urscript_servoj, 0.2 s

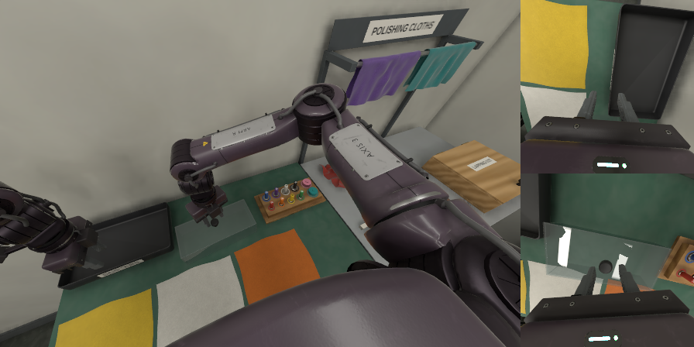R joints 95 9 -109 90 -72 5 151, 450 8 126, 0 -1 -100, 35 -94 1, 42. L joints 119 62 -130 111 -72 7 46, 434 320 171, 0 0 -100, 100 1 0, 39. Torso joints 797. Base. Camera 128 -27 685, 61 -25 -75, -38 -92 0
servoj([1.6661, 0.1617, -1.9070, 1.5772, -1.2516, 0.0853, 2.6287]) # right
rq_move(157) # right
servoj([2.0789, 1.0842, -2.2753, 1.9423, -1.2579, 0.1240, 0.8057]) # left
rq_move(165) # left
set_torso([0.797])
set_base([0.000, 0.000, 0.0000])

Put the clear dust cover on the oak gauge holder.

servoj([1.6262, 0.1449, -1.9258, 1.5462, -1.2233, 0.0552, 2.6177]) # right
servoj([2.0787, 1.0828, -2.2747, 1.9426, -1.2579, 0.1245, 0.8073]) # left
